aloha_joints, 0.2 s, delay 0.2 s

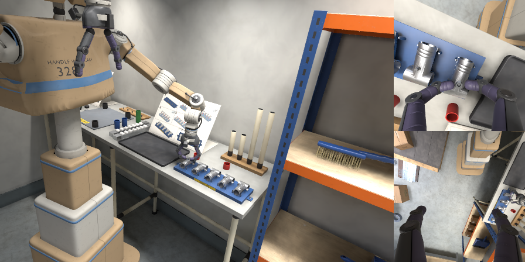R joints 149 12 -121 86 -84 58 61, 364 -188 541, 0 0 -100, 0 100 0, 126, tips 0 -74 146, 0 74 147. L joints 52 19 -46 37 -72 -42 97, 448 296 47, -1 -1 -100, -98 -17 1, 17, tips 0 17 130, 0 -16 131. Torso joints 697. Base. Camera 846 -717 670, -31 87 -39, 92 38 10
[0.903, 0.325, -0.799, 0.642, -1.262, -0.738, 1.688, 0.13, 0.000, 0.017, 0.130, 0.000, -0.016, 0.131, 2.608, 0.203, -2.114, 1.502, -1.461, 1.011, 1.062, 1.00, 0.000, -0.074, 0.146, 0.000, 0.074, 0.147, 0.697, 0.000, 0.000, 0.000]

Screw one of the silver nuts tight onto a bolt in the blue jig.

[0.878, 0.323, -0.743, 0.660, -1.255, -0.788, 1.950, 0.13, 0.000, 0.018, 0.130, 0.000, -0.016, 0.130, 2.606, 0.205, -2.111, 1.506, -1.459, 1.008, 1.066, 1.00, 0.000, -0.074, 0.146, 0.000, 0.074, 0.147, 0.697, 0.000, 0.000, 0.000]
